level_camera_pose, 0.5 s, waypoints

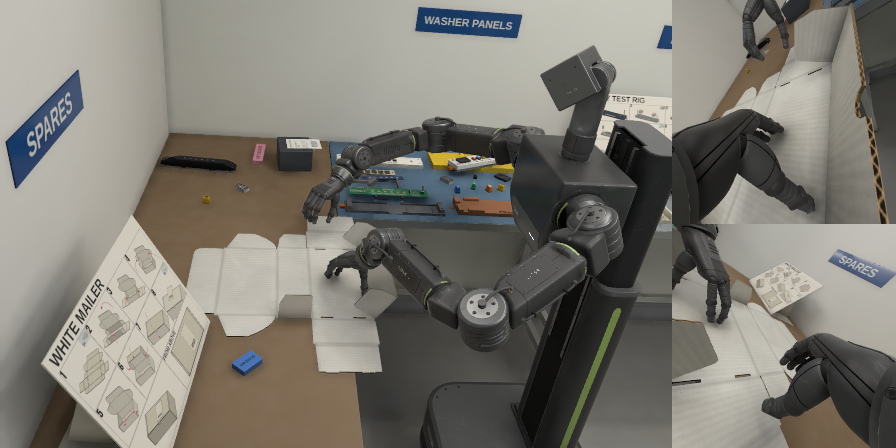R 30 842 1436, -18 94 -28, -66 -33 -68, 50, tips 13 10 105, 18 71 106, 4 73 105, -10 75 102, -24 77 91. L 107 895 1227, -2 100 2, 70 3 -71, 81, tips 13 10 103, 18 -89 104, 3 -98 104, -11 -90 102, -23 -87 86. Base. Camera 1709, 4 51 86, 100 -8 0
R507710609482594472434467432050t500500500i500500500m500500500r500500500l500500500 L527724557498600502570503429081t500500500i500500500m500500500r500500500l500500500 B500500500

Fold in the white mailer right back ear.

R488716614471581449459441430058t500494499i500504500m500502500 L527724556480596519567528431081t500501500m500508501l500499499
